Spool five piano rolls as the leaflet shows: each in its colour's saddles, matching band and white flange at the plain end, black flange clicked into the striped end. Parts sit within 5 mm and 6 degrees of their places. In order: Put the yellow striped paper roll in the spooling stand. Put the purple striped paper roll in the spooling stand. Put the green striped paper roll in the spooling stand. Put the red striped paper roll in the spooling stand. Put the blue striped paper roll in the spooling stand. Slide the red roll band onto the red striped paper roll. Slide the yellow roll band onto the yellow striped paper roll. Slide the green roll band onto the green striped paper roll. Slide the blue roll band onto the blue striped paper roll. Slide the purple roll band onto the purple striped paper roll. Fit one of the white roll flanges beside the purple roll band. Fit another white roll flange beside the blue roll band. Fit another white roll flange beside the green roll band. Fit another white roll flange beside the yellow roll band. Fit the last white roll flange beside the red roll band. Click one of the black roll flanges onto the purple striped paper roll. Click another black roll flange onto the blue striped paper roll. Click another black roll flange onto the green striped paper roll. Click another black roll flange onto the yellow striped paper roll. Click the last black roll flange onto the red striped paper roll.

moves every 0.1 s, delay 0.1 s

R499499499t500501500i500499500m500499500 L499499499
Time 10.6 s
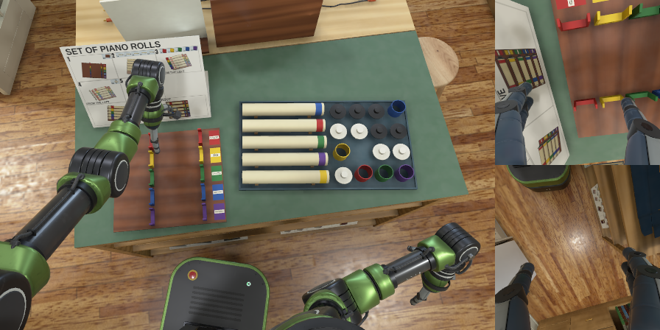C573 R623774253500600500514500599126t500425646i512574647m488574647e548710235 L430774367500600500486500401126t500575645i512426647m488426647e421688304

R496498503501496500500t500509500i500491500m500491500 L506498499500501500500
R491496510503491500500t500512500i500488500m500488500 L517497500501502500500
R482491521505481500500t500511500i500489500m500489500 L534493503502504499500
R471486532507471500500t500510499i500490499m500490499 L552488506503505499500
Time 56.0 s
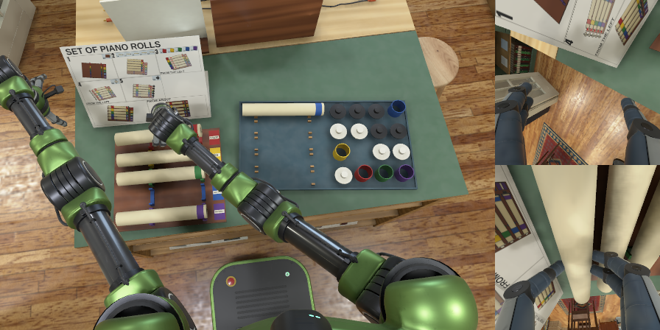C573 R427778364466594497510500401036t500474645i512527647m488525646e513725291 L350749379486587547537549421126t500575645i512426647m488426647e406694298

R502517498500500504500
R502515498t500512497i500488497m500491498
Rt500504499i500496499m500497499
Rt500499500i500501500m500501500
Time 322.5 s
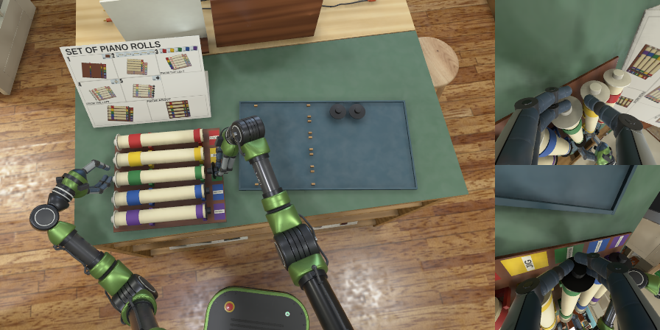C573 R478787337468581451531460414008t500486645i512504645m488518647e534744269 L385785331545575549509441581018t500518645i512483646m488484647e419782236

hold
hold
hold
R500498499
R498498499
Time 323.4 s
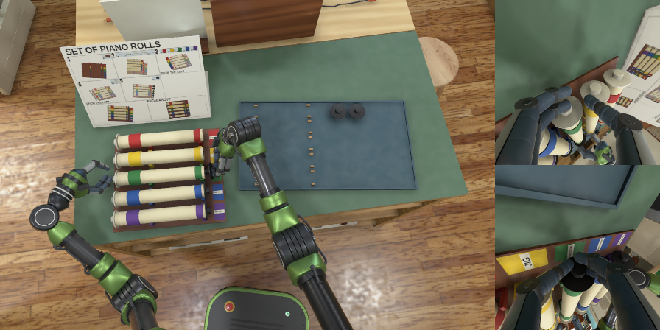C573 R475787337468581451531460414009t500486646i512504646m488518647e533742269 L385785331545575549509441581018t500518645i512483646m488484647e419782236

R497499498500500501500
R498500498500500502500
R499500498500500503500
R500500498500500504500
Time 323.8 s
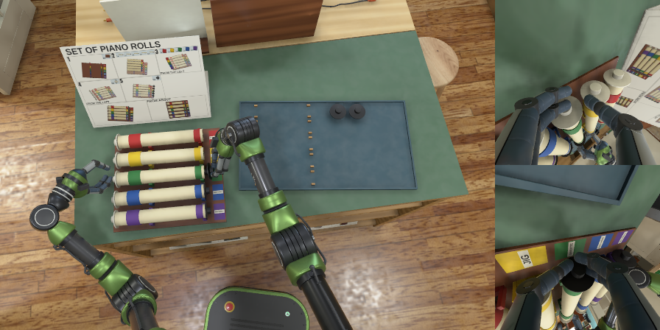C573 R474787336467581451531460414009t500486646i512504646m488518647e533742269 L385785331545575549509441581018t500518645i512483646m488484647e419782236

R500500498500500504500
R500500499500500504500
R500500499500500504500
R500500499500500504500
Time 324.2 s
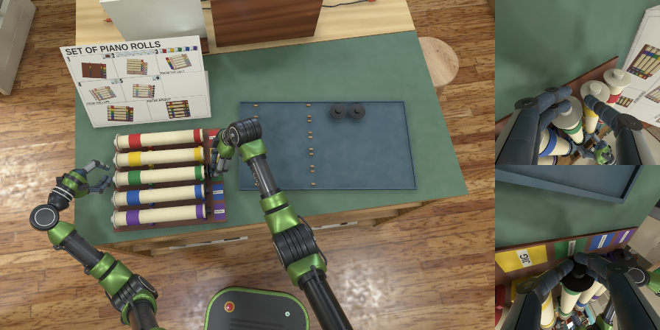C573 R474788336464579451533461414009t500486646i512504646m488518647e534743269 L385785331545575549509441581018t500518645i512483646m488484647e419782236

R499501498500500504500
R498500498499500505500
R498501498499500505500
R498501498500500505500
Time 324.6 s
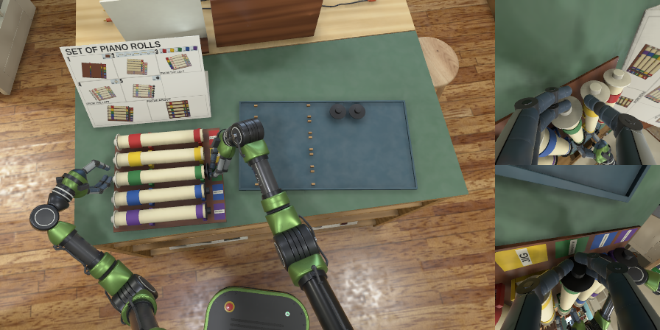C573 R473788336461577450535462414009t500486646i512504646m488518647e534744269 L385785331545575549509441581018t500518645i512483646m488484647e419782236

R498501498500500504500
R498500498500500504500
R497500498
R496500498
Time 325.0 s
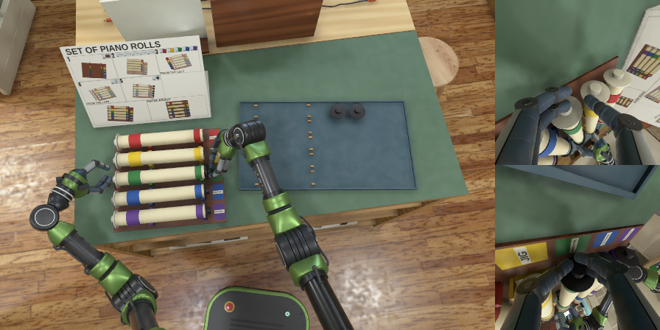C573 R472789336457575450536464414009t500486646i512504646m488518647e535745269 L385785331545575549509441581018t500518645i512483646m488484647e419782236

R496499498500500501500
R495498498
R495498498
R495499498
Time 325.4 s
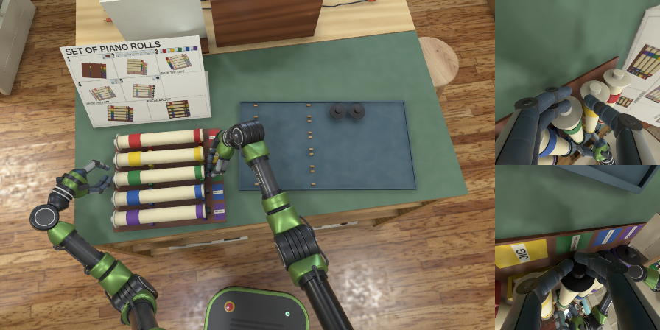C573 R470789336456575450537464414008t500486646i512504646m488518647e535744269 L385785331545575549509441581018t500518645i512483646m488484647e419782236

R496499497t500506498i500499499m500492498
Rt500507497m500491497
R498498497t500508497i500498498m500489497
Rt500509496i500497498m500488496 L503499499
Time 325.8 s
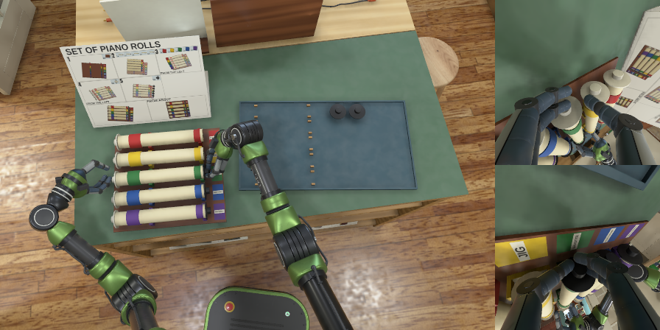C573 R470789336456575450537464414007t500487645i512503645m488519647e534744269 L384785331545575549509441581018t500518645i512483646m488484646e419782236

Rt500509496i500497498m500486495
Rt500510496i500497499
hold
hold
R500498498 L502499499m500500501
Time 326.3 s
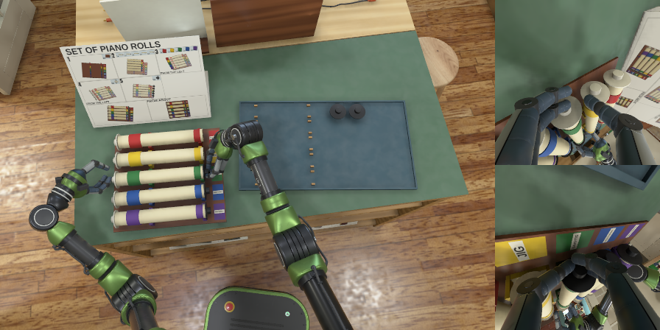C573 R469789336457575450537464414005t500488645i512500643m488519647e534744269 L384785331545575549509441581018t500518645i512483646m488483646e419782236

Rt500505498m500493498 L501499499
Rt500499500i500501500m500499500
Rt500498500i500502500m500501500 Lm500499500
Rt500497500i500504500m500503500
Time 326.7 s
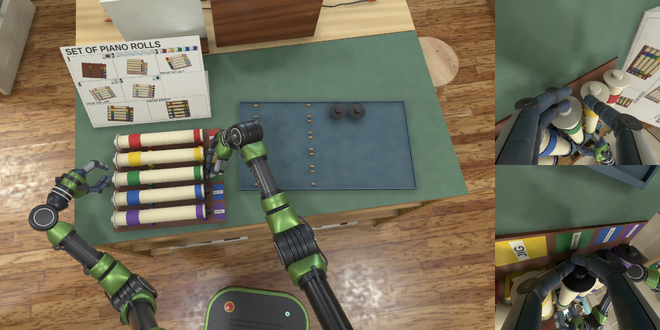C573 R469789336456575450537464414006t500487645i512500643m488520647e534744269 L384785331545575549509441581018t500518645i512483646m488484647e419782236

Rt500496500i500505500m500504500
Rt500491501i500514502m500507500
Rt500490501i500516503m500504500
Rt500489501i500515503m500500499
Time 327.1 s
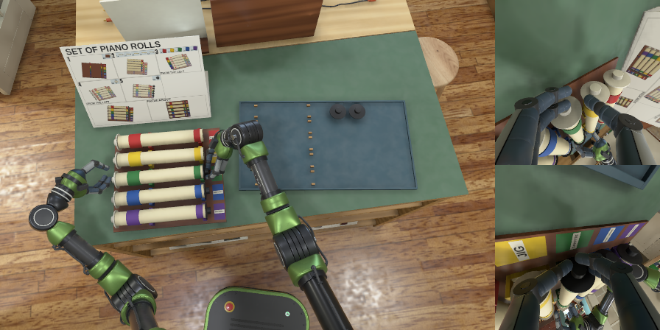C573 R469789336456575450537464414016t500484644i512508644m488525647e534744269 L384785331545575549509441581018t500518645i512483646m488483647e419782236

Rt500489501i500510502m500496499
Rt500490501
R503495499t500491502m500497500 Lm500501500
R510489500i500502500
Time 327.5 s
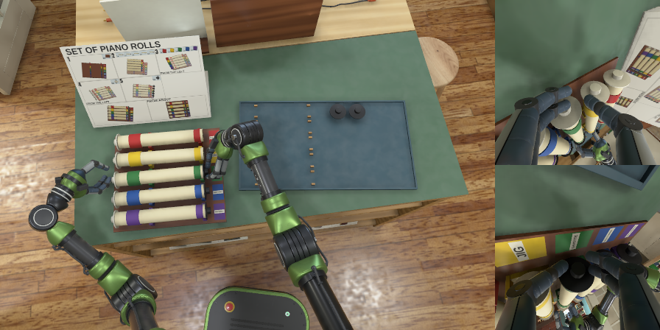C573 R470789336456575450537464414028t500477644i512520646m488523646e534744269 L384785331545575549509441581018t500518645i512483646m488483647e419782236

R516475502501499500500
R520458504503498500500t500499501
R529450511508494499500t500505500
R542453522516488497500t500506499
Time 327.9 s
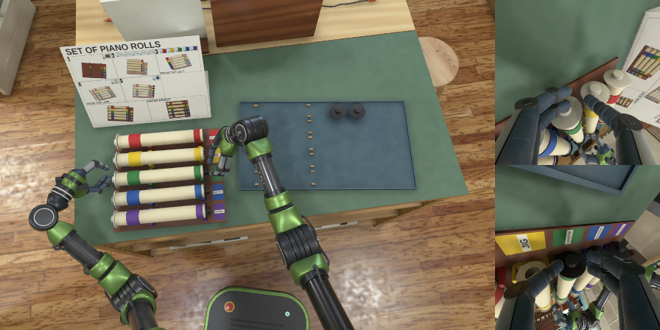C573 R474781337457576451538465414034t500471646i512522646m488522646e536745269 L384785331545575549509441581018t500518645i512483646m488483647e419782236

R555462532523482494500
R564470539528479492500 L501499499
R569476541530477490500
R571480541531475489500
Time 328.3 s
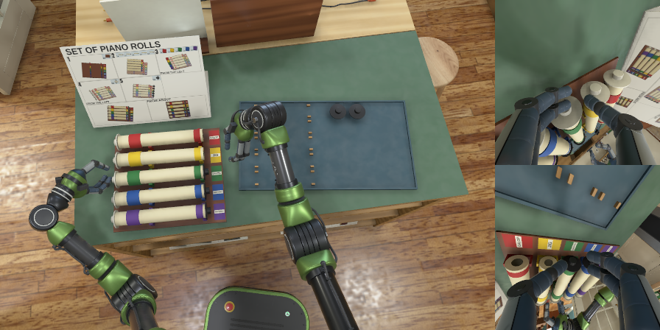C573 R491769348470588464552484416029t500476645i512522646m488522646e541741273 L384785331545575549509441581018t500518645i512483646m488484647e419782236

R571483540531474487500
R573486539531472485500
R574490537531472483500
R575494536531471481500
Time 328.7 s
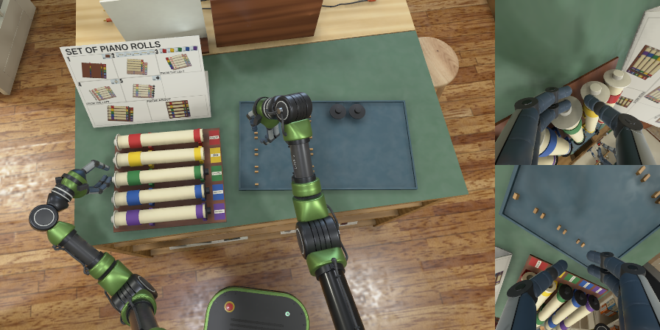C573 R514764362490599491573501432028t500476645i512522646m488522646e548740275 L384785331545575549509441581018t500518645i512483646m488484647e419782236

R576498534530472479500
R577500532529474478500
R579501530527477478500
R579500529526479479500
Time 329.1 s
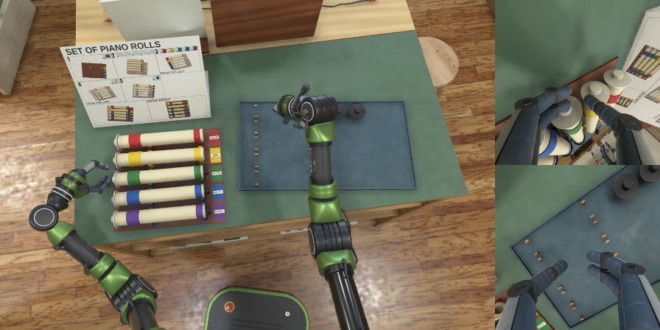C573 R538764374510597523591501457028t500476645i512522646m488522646e557745275 L384785331545575549509441581018t500518645i512483646m488484647e419782236

R580500528525481479500 Lm500499500
R580502526525483479500
R581504524526484480500
R581509522526485481500
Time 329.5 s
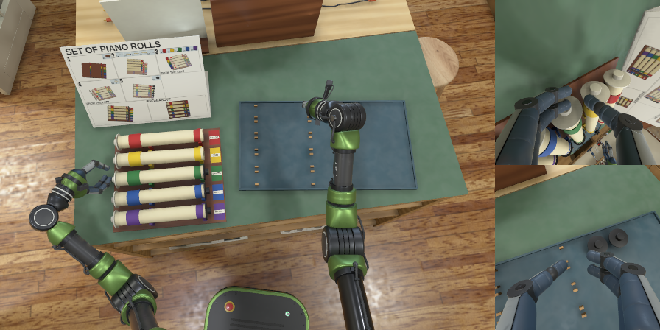C573 R564764384523582552596489476028t500476645i512522646m488522646e566751272 L384785331545575549509441581018t500518645i512483646m488483647e419782236

R577512518525487483500
R569515513522489485500
R556515507518492488500
R542513503514495492500
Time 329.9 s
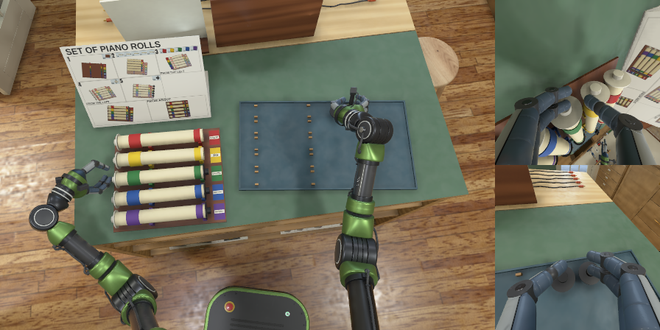C573 R588768390527561574596476485028t500476645i512522646m488522646e577758266 L384785331545575549509441581018t500518645i512483646m488483647e419782236

R527509500510497495500
R515505499 Lm500501500
hold
hold
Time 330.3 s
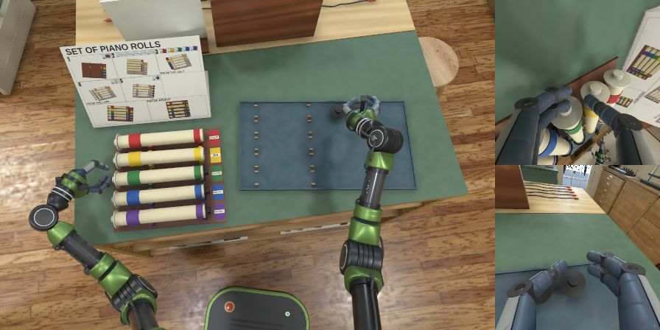C573 R596771391527552581595472486028t500476645i512522646m488522646e581762262 L384785331545575549509441581018t500518645i512483646m488483647e419782236

hold
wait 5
R501511500
R501522500 Lm500499500
R500533500
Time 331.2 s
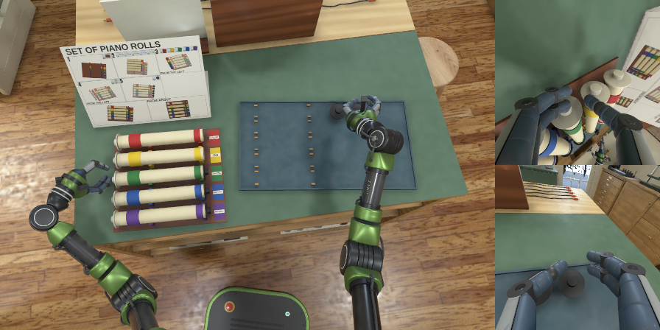C573 R596771391527551582595472486028t500476645i512522646m488522646e582763262 L384785331545575549509441581018t500518645i512483646m488484647e419782236

R500536499
R500533499 Lm500500501
R501526498t500504500i500497500m500496500 Lm500501500
R501515498i500496500m500495500
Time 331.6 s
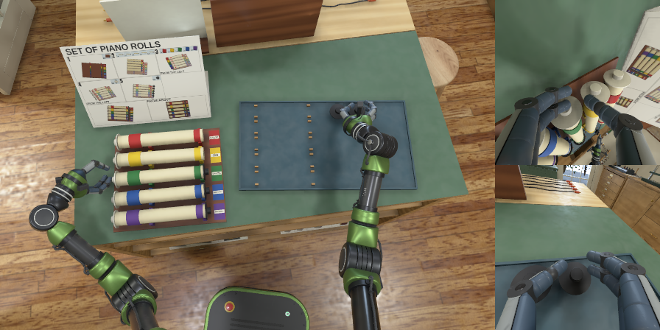C573 R596782391527551581595472486028t500476645i512522646m488522646e581765260 L384785331545575549509441581018t500518645i512483646m488483647e419782236

Rt500504500
Rt500504500i500496500m500495500
Rt500504500i500496500m500495500
R501501499t500504500i500496500m500499500 Lm500499500
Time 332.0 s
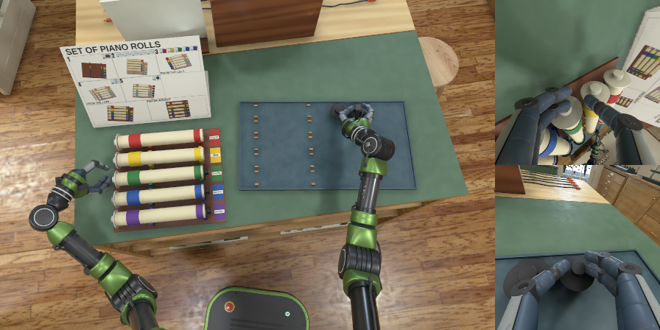C573 R596786391527551582595472486021t500481645i512518646m488518647e581766259 L384785331545575549509441581018t500518645i512483646m488484647e419782236

Rt500505500i500496500
Rt500499500i500496500
Rt500499500i500496500
Ri500496500
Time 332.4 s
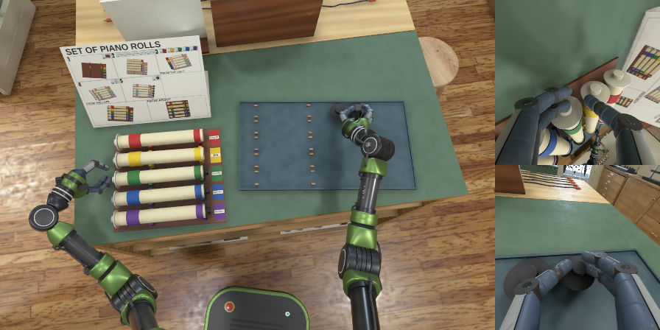C573 R596786391527551582595472486015t500484645i512513646m488519647e581766259 L384785331545575549509441581018t500518645i512483646m488483647e419782236

Ri500496500 Lm500501500
Ri500496500
Ri500496500
Ri500496500
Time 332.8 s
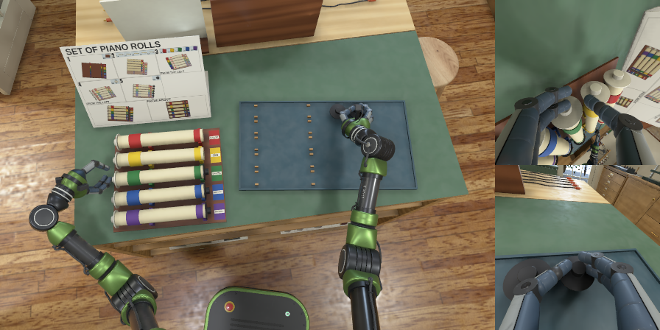C573 R596786391527551582595472486013t500484645i512509646m488519647e581766259 L384785331545575549509441581018t500518645i512483646m488483647e419782236

Rt500501500i500499500m500497499
Rt500506498i500497498m500493498
Rt500511496i500494497m500490497
Rt500512495i500493496m500488496
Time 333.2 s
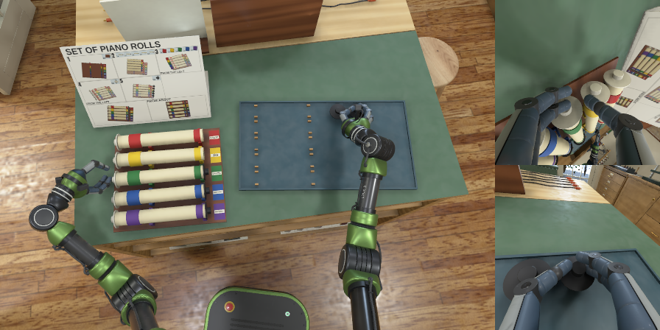C573 R596786391527551582595472486010t500485645i512505646m488518647e581766259 L384785331545575549509441581018t500518645i512483646m488484647e419782236

R501498499m500487496
R501488499m500486495
R500475499t500508497
R497453500499500501500t500504499i500502502m500489497
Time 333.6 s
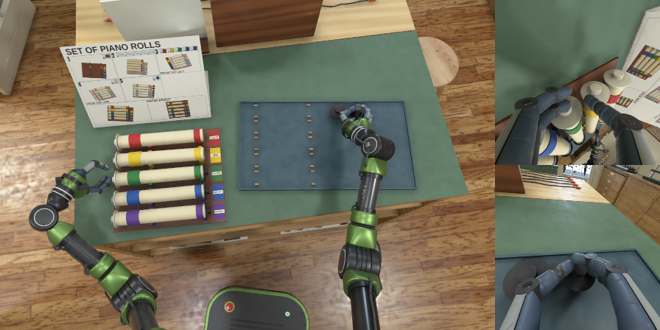C573 R596786391527551581595472486005t500487644i512500642m488519647e581766259 L384785331545575549509441581018t500518645i512483646m488484647e419782236

R490439500497502505500t500501500i500504502m500491497
R471437501492506514500i500504502
R449447499487511523500m500492497
R431465495483515530500t500504499m500493498
